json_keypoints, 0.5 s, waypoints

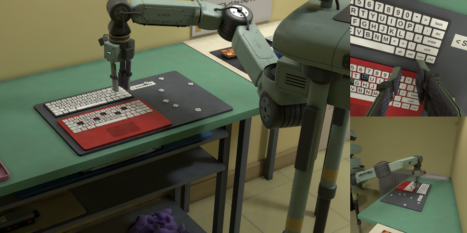R 762 34 73, 1 0 -100, -17 -99 0, 24. Base. Camera -258 1358 877, 46 -75 -48, -84 -54 3
{"arm": {"points": [760.6, 34.1, 193.4, 765.5, 55.8, 73.4, 758.0, 12.4, 73.3]}, "base": [0.0, 0.0, 0.000]}

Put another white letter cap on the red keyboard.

{"arm": {"points": [752.5, -155.2, 182.6, 749.5, -133.0, 62.7, 755.7, -176.6, 62.5]}, "base": [-0.1, 0.0, 0.000]}
